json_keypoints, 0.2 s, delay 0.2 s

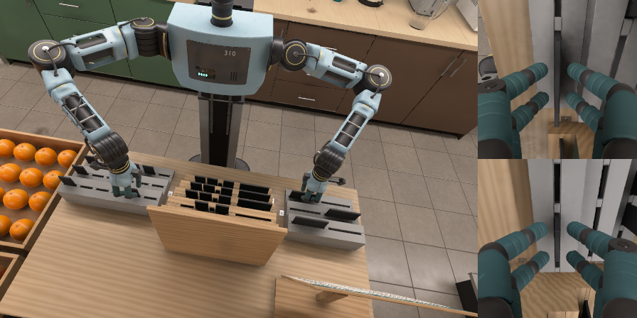R 458 -240 950, 0 0 -100, -100 6 0, 19, tips 19 -17 131, 19 17 131, -19 18 131, -19 -17 131. L 369 378 889, 0 0 -100, 100 -6 0, 19, tips 19 18 131, 19 -18 131, -19 -17 131, -19 18 131. Base. Camera 858 76 1754, -58 3 -82, -8 99 9
{"right": {"points": [458.8, -239.6, 1069.6, 477.7, -240.7, 949.5, 439.2, -238.5, 949.6], "thumb": [18.6, -17.3, 130.6], "index": [18.6, 17.5, 131.0], "middle": [-18.6, 18.0, 131.4], "ring": [-18.6, -17.3, 131.0]}, "left": {"points": [369.0, 378.0, 1008.7, 388.4, 377.2, 888.7, 349.4, 379.6, 888.8], "thumb": [18.6, 17.7, 131.0], "index": [18.6, -17.5, 130.8], "middle": [-18.6, -17.5, 131.3], "ring": [-18.6, 17.7, 131.5]}, "base": [0.0, 0.0, 0.000]}

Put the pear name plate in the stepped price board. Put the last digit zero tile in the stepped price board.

{"right": {"points": [458.5, -239.7, 1067.0, 472.6, -240.8, 946.9, 443.4, -238.9, 947.0], "thumb": [18.6, -13.3, 131.6], "index": [18.6, 12.5, 131.0], "middle": [-18.6, 12.0, 131.4], "ring": [-18.6, -12.3, 131.0]}, "left": {"points": [369.2, 379.5, 1006.5, 383.7, 378.8, 886.5, 354.1, 380.9, 886.5], "thumb": [18.6, 12.7, 131.0], "index": [18.6, -13.5, 130.9], "middle": [-18.6, -11.5, 131.3], "ring": [-18.6, 11.7, 131.5]}}
